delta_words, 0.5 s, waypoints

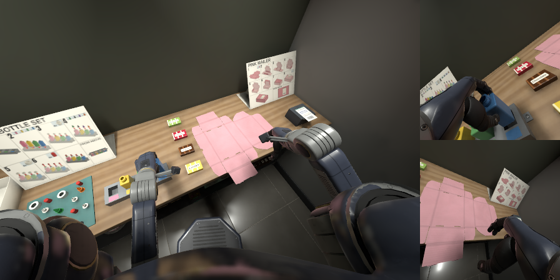R 244 475 294, 0 100 -1, 13 1 99, 68, tips 15 5 125, 24 88 125, 6 89 125, -10 41 66, -21 39 60. L -248 585 278, -11 95 29, 40 31 -86, 37, tips 14 -18 124, 24 -70 125, 7 -70 125, -10 -43 56, -22 -42 51. Base. Camera 711, 0 82 57, 100 0 0

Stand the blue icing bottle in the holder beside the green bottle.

R right 0 close 1t500500500i500500500m500500500r500500500l500500500 L left 2 down 5 away 1 tipnear 1 tipleft 1 close 14t501478495i499509498m500510497r500501501l500500500 B500500500
